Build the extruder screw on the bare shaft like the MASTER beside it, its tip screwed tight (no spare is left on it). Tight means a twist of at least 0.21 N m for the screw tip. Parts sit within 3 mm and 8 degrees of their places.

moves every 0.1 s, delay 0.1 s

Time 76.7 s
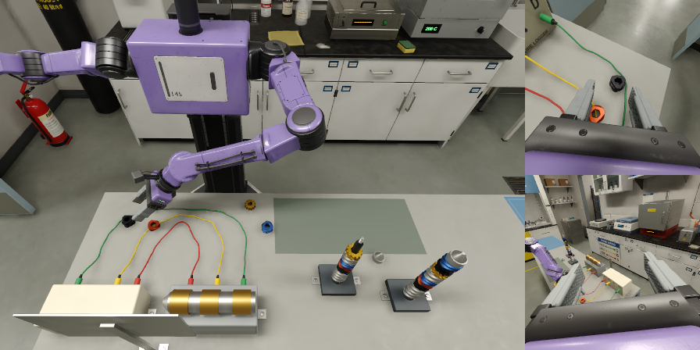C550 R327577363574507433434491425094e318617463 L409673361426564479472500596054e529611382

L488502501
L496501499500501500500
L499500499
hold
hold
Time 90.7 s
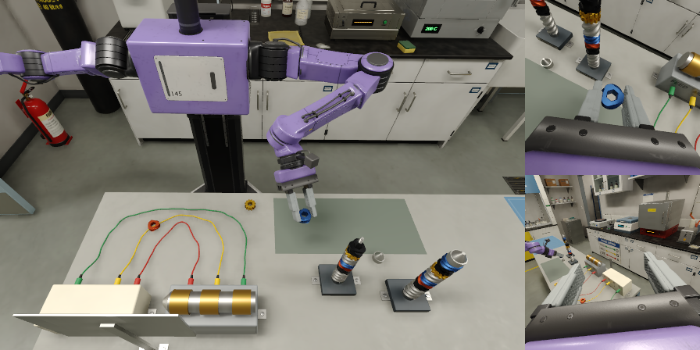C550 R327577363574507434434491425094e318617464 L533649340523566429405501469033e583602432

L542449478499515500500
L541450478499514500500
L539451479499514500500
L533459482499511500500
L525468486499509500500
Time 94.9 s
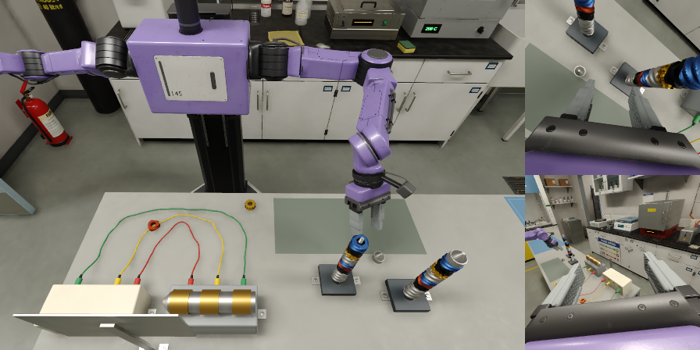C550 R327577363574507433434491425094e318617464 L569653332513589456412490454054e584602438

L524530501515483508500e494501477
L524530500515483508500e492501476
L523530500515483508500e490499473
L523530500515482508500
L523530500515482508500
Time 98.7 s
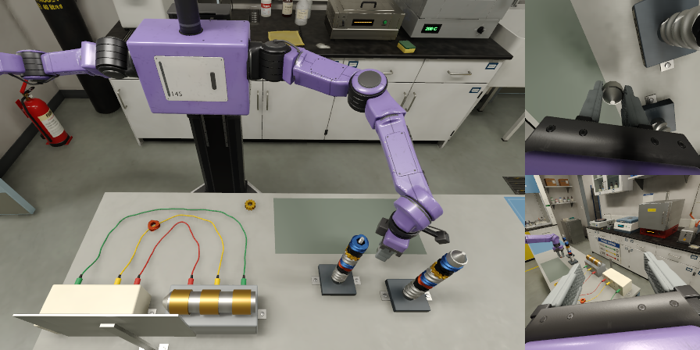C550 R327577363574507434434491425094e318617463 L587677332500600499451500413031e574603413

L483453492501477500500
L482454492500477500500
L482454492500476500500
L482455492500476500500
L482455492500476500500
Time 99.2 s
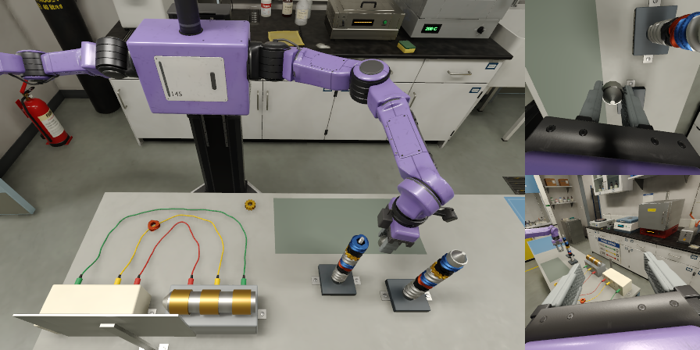C550 R327577363574507434434491425094e318617463 L580659329500600499481500402031e573597412

L482456492500476500500
L482456492500476500500
L482456492500476500500
L482456492500477500500
L482457492500477500500
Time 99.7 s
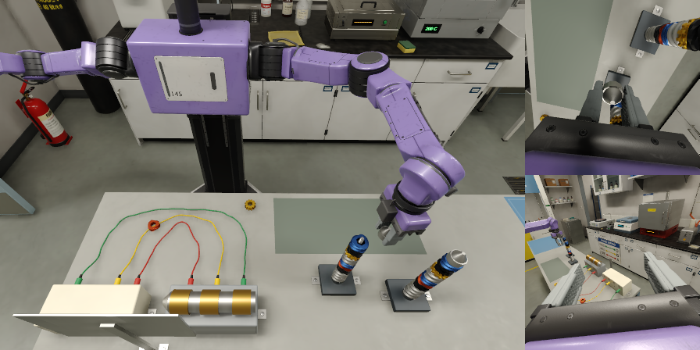C550 R327577363574507434434491425094e318617463 L573641325501600500514499401031e569590409

L482458492500477500500
L480462491500476500500
L477465490500476500500
L473471489500476500500
L471476487500477500500
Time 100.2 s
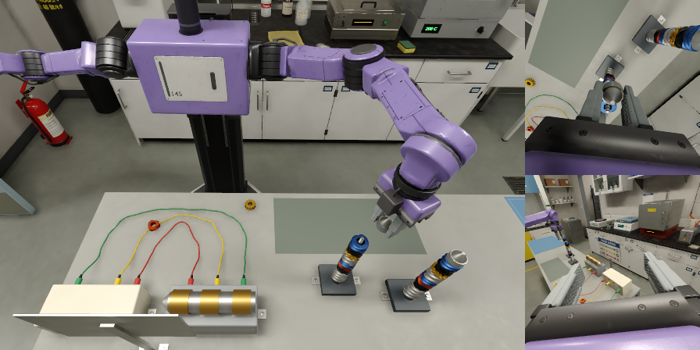C550 R327577363574507434434491425094e318617463 L566625321501600500546499411031e563583404

L472481488500479501500
L475486489500482501500
L483491493500488501500
hold
hold
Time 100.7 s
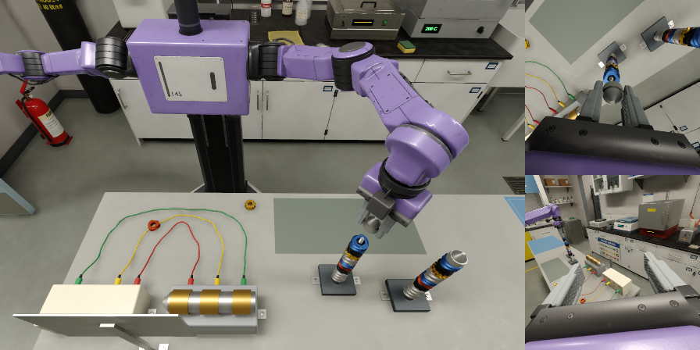C550 R327577363574507433434491425094e318617463 L555617317500600500568500427031e555580399

hold
L500500500
hold
L500505500
L500513500500500499500
L500522500
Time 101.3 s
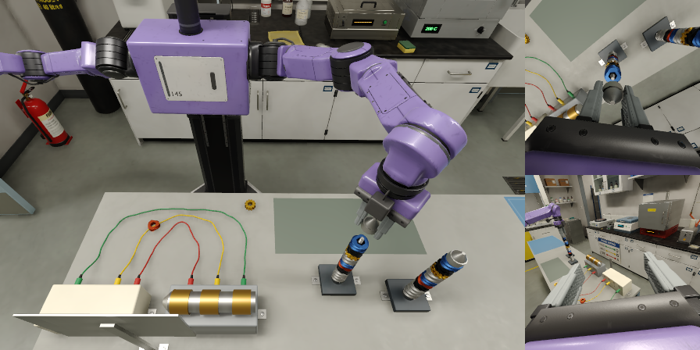C550 R327577363574507434434491425094e318617463 L555617316500600500570500428031e554580398

L500527500
L500525500
L500519500
L500513500
L500509501
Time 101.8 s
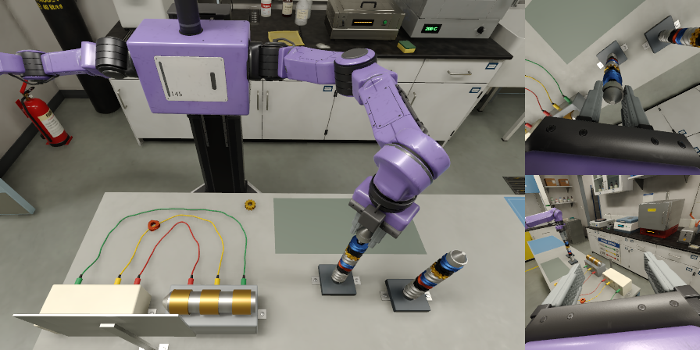C550 R327577363574507434434491425094e318617463 L555626316501600500570500428031e557584399

L500506501
hold
hold
L500500500
hold
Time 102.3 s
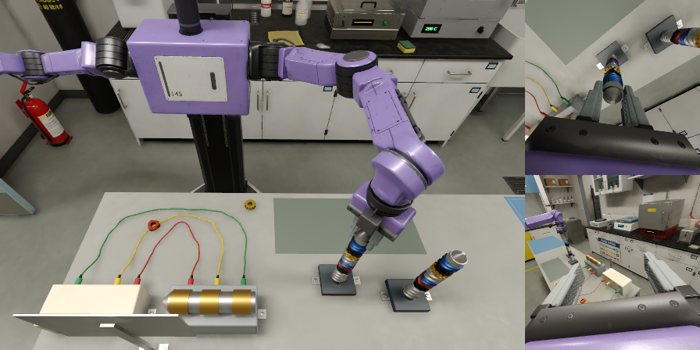C550 R327577363574507434434491425094e318617463 L555629316501600500570500428031e558585399

hold
L500501500
L500503500
L500504500
L500504500500504500500
L500503500500521500500
L500501500500542500500
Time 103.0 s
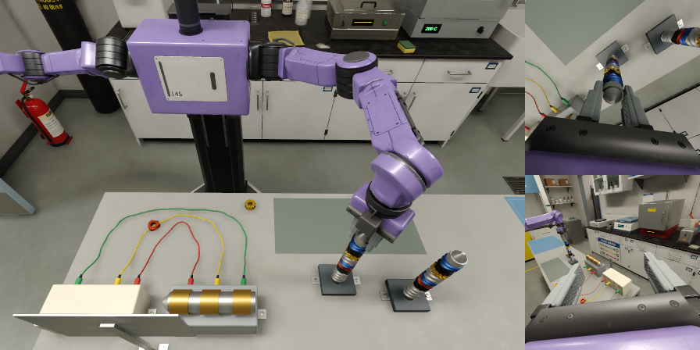C550 R327577363574507434434491425094e318617463 L555630316501600500569500428031e558586399

L500501500500558500500
L500501500500565500500
L500501500500568500500
L500501500500568500500
L500501500500569500500
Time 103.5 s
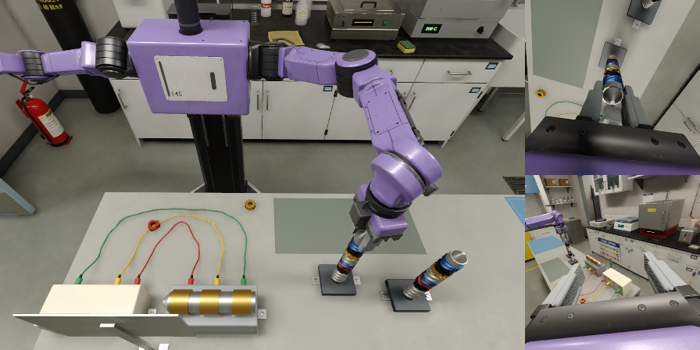C550 R327577363574507434434491425094e318617463 L555630316500600500505500400031e558585400

L500501500500569500500
L500501500500569500500
L500501500500569500500
L500501500500569500500
L500501500500569500500e500501498
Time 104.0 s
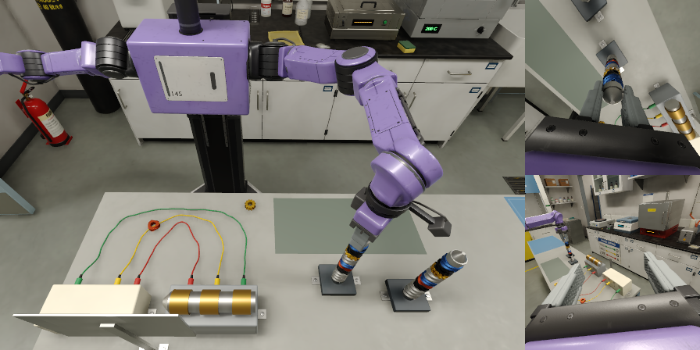C550 R327577363574507434434491425094e318617463 L555630316500600500421500438031e558583400

L500501499500569500500
L500501499500569500500
L499501499500569500500
L499501500500569500500
L499501500500569500500
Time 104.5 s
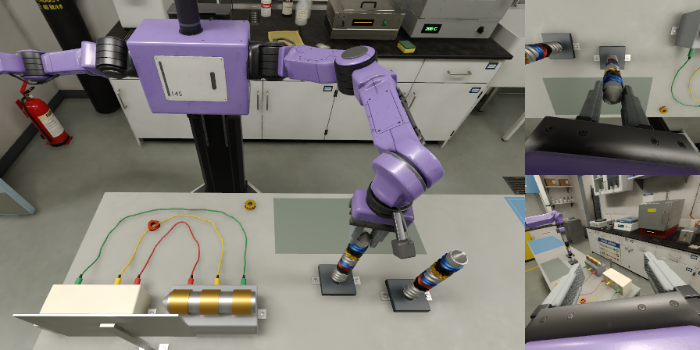C550 R327577363574507434434491425094e318617463 L555630316500600500404500528031e558583400

L499501500500569499500
L499501500500569499500
L499501500500569499500
L499501500500569500500
L499500500501569500500
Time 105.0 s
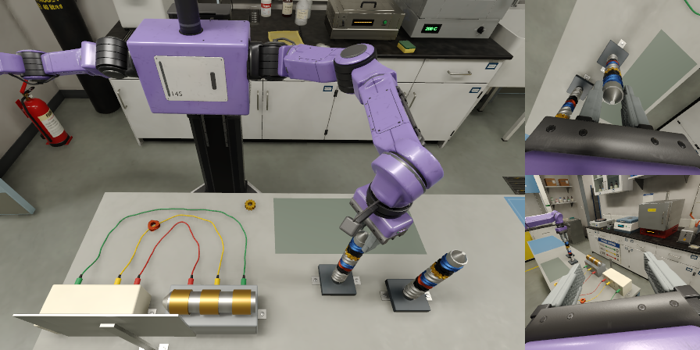C550 R327577363574507434434491425094e318617463 L555631316500600500468500595031e557582400

L499500500501569500500
L499500500501565500500
L499500500500547500500
L499500500500527500500
hold
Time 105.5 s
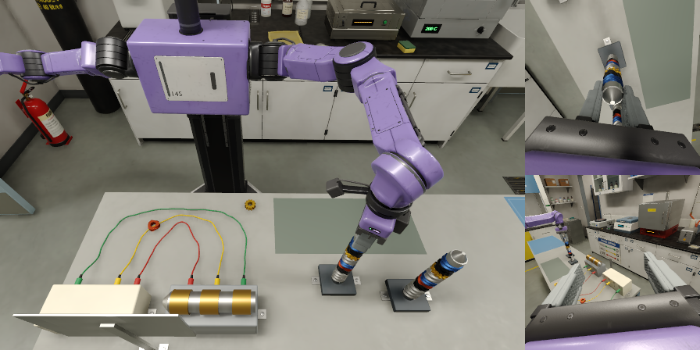C550 R327577363574507434434491425094e318617463 L555631316500600500554500584031e557581400

hold
hold
hold
L499501500500500500514
hold
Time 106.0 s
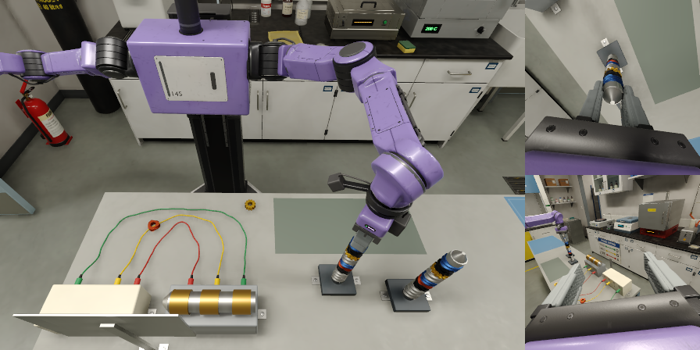C550 R327577363574507434434491425094e318617463 L555631316500600500562500579031e557581400

hold
hold
hold
L501501501
L501501501500488500500
L501501501500467500500
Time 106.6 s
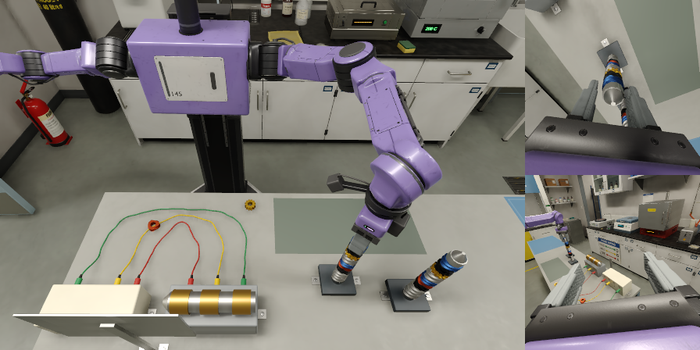C550 R327577363574507434434491425094e318617463 L555631316500600500562500579045e557581400

L500500500500447500500
L500500500500435500500
L500500500500430500500
L500500500500428500500
L500500500500428500500
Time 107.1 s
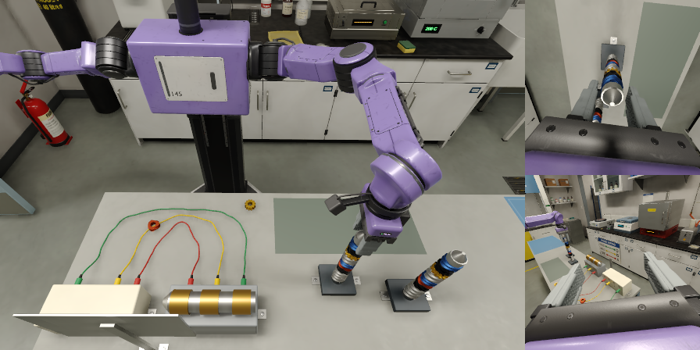C550 R327577363574507434434491425094e318617463 L555631316500600500501500600045e557581400

L500500500500428500500
L500500500500428500500
L500500500500428500500
L500500500499428500500
L500500500499428500500e504506501
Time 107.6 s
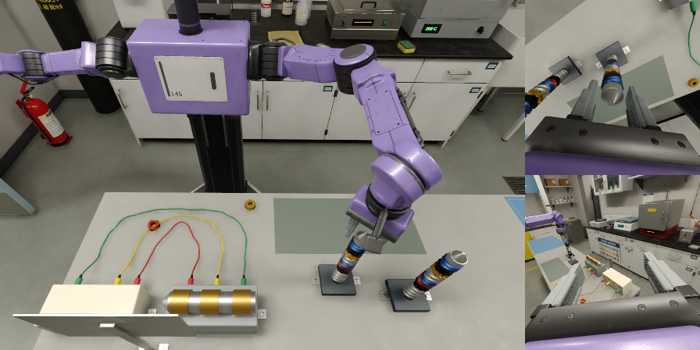C550 R327577363574507434434491425094e318617463 L555631316500600501416500555045e557582400

L500500500499428500500
L500500500500428500500
L500500500500428500500
L500500500500428500500
L500500500500428500500
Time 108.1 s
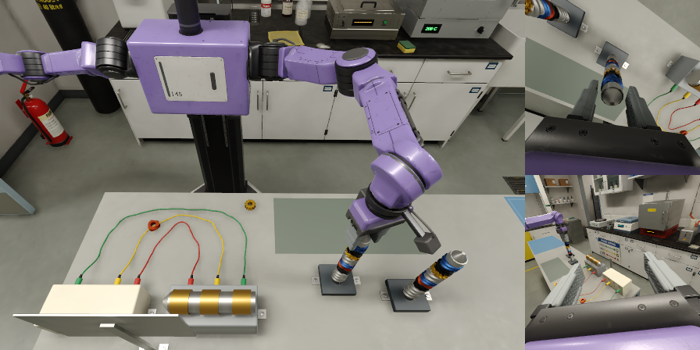C550 R327577363574507434434491425094e318617463 L555631316500600500408500460045e558584400

L500500500500428500500
L500500500500428500500
L501500500500428500500
L500500500500428500500
L500500500500428500500
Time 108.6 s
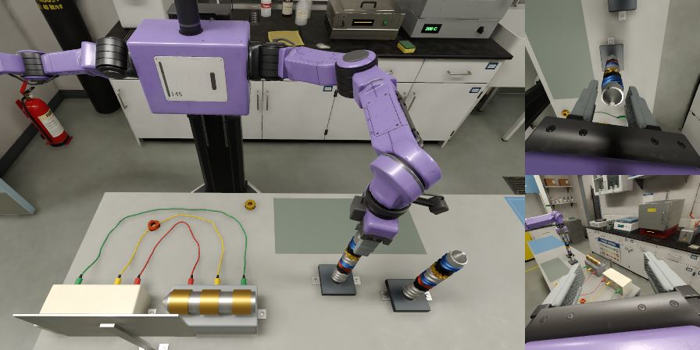C550 R327577363574507434434491425094e318617463 L555631316500600500484500401045e559585400

L500500501500428500500
L500500501499428500500
L500500501500428500500
L501500500500428500500
L501500500500440500500
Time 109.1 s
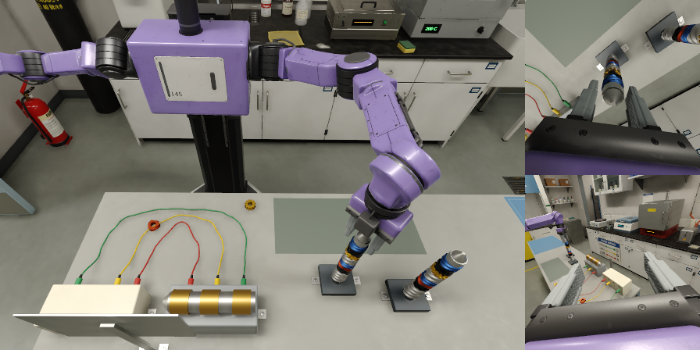C550 R327577363574507434434491425094e318617463 L555631316501600500574499433045e559586400

L500500500500461500500
hold
hold
L500500500500498500460
L500500500500500500460
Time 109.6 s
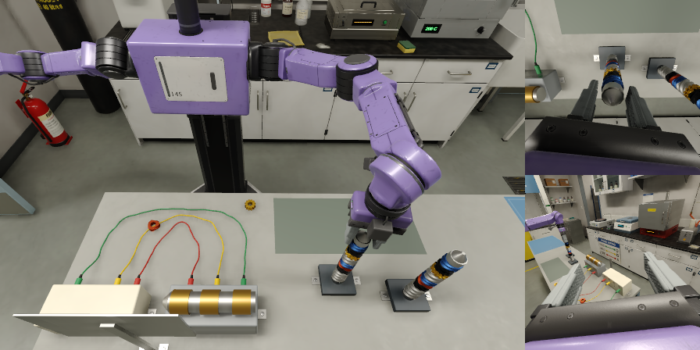C550 R327577363574507434434491425094e318617463 L555631316501600500598499481045e559587399

L500500500500500500460
L500500500500500500490
L500500500500512500490
L500500500500533500490
L500500500500554500500
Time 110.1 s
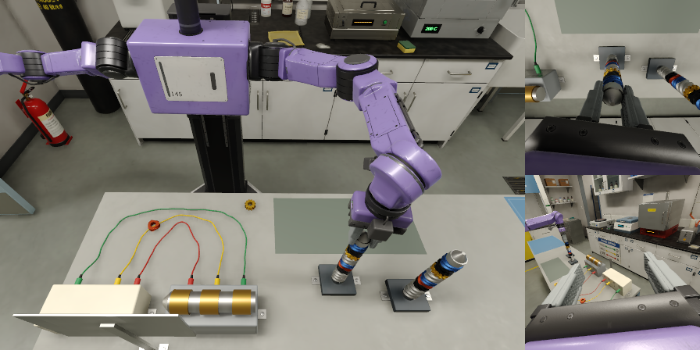C550 R327577363574507434434491425094e318617463 L555631316501600500598499479031e559587399

L500500500500566500500
L500500500500571500500
L500500500500572500500
L500500500500572500500
L500500500500572500500
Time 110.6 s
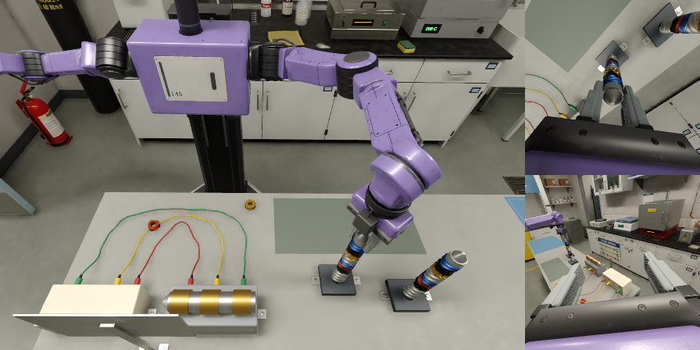C550 R327577363574507434434491425094e318617463 L555631316500600500549499413031e559586400

L500500500500573500500
L500500500500573500500
L500500500500573500500
L500500500500573500500
L500500500500573500500
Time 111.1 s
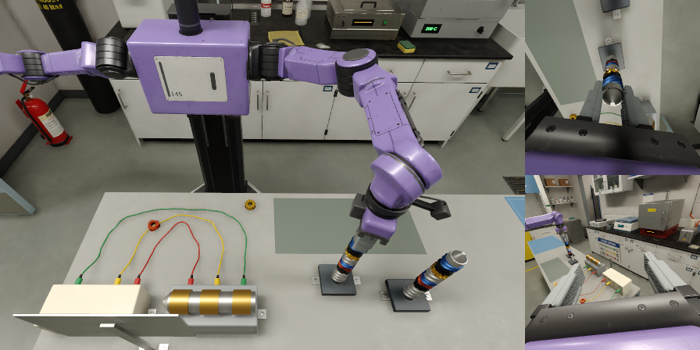C550 R327577363574507434434491425094e318617463 L555631316500600499453499412031e559584400

L500500500500572499500
L500499500500572499500
L500499500500573499500
L500499500500573500500
L500499500500573500500
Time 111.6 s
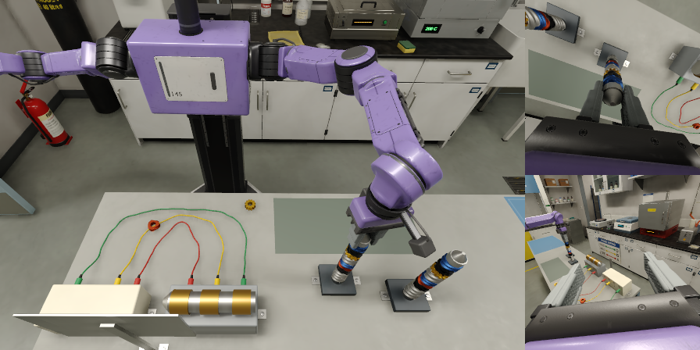C550 R327577363574507434434491425094e318617463 L555631316500600500400500492031e558583400

L500499500500573500500
L500499500500573499500
L500499500500572499500
L500499500500572499500
L500499500500573500500
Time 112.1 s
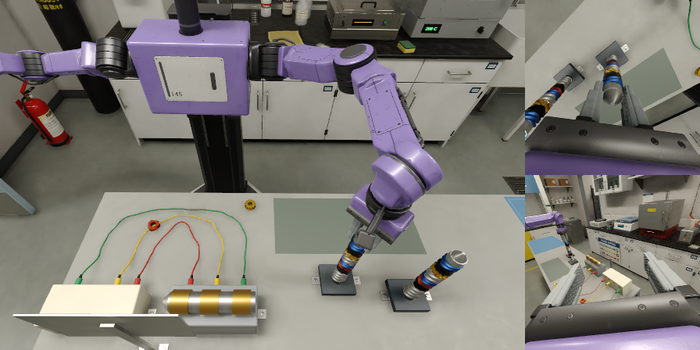C550 R327577363574507434434491425094e318617463 L555631316500600500440500580031e557582400

L500499500500573500500
L500499500500573500500
L500499500500573500500
L500499500500561500500
L500499500500539500500
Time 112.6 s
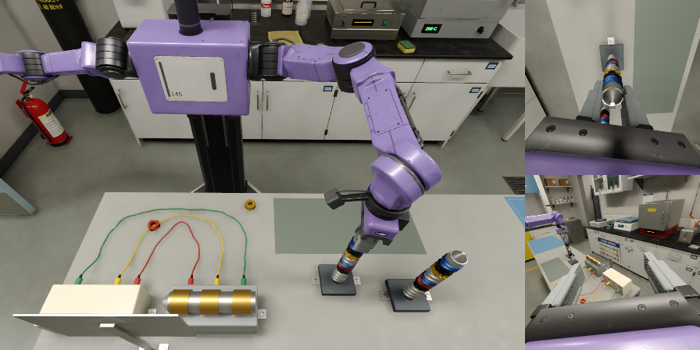C550 R327577363574507434434491425094e318617463 L555631316500600500535500594031e557581400

hold
hold
L500499500500502500500
hold
hold
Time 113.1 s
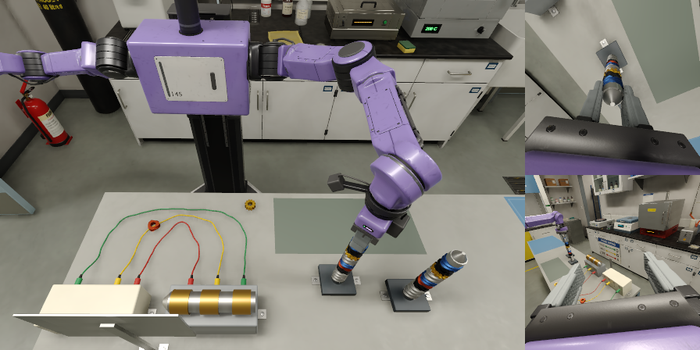C550 R327577363574507434434491425094e318617463 L555631316500600500564500576031e557581400

L500499500500500500514
hold
hold
hold
L500500500500496500500
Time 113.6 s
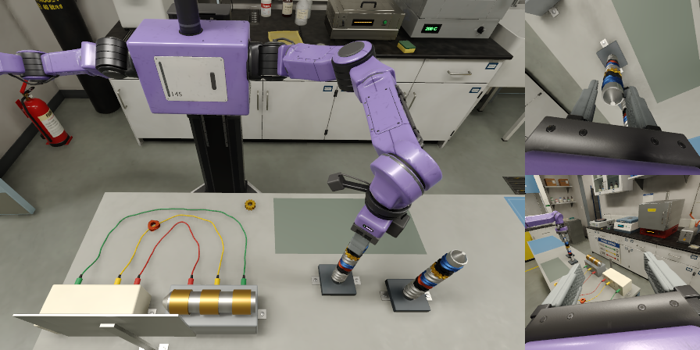C550 R327577363574507434434491425094e318617463 L555631316500600500565500576045e556580400

L500500500500478500500e502504500
L500500500500456500500
L500500501500439500500
L500500501500431500500
L500500500500428500500
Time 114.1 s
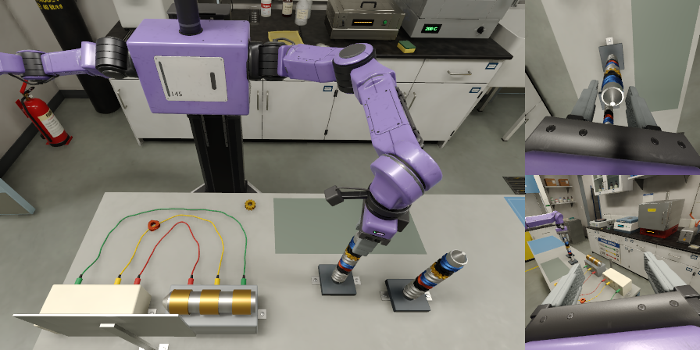C550 R327577363574507434434491425094e318617463 L555631316500600501524499597045e557581400

L500500500500427500500
L500500500500427500500
L500500500500427500500
L500500500500427500500
L500500500500427500500
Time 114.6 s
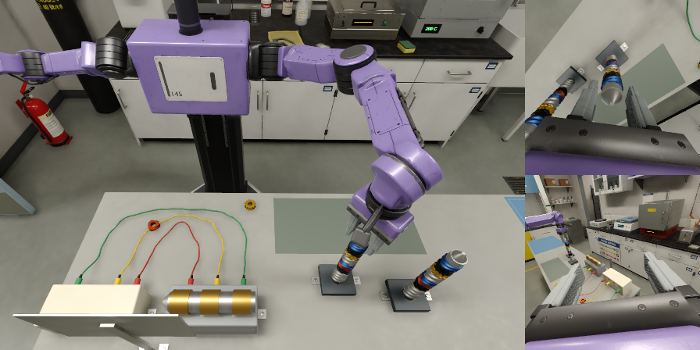C550 R327577363574507434434491425094e318617463 L555631316500600501431499572045e557582400

L501500500500427500500
L500500500499427500500
L500500500499427500500
L500500500500427500500
L500500500500427500500
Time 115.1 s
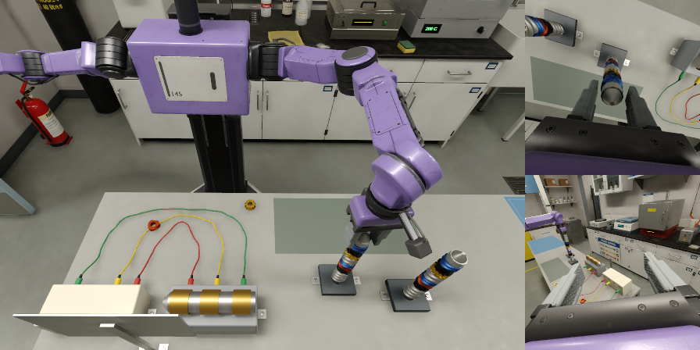C550 R327577363574507434434491425094e318617463 L555631316500600499402499479045e558583400

L500500500500427500500
L500500500500427500500
L500500500500427500500
L500500500500426500500
L500500500500427500500e501506498
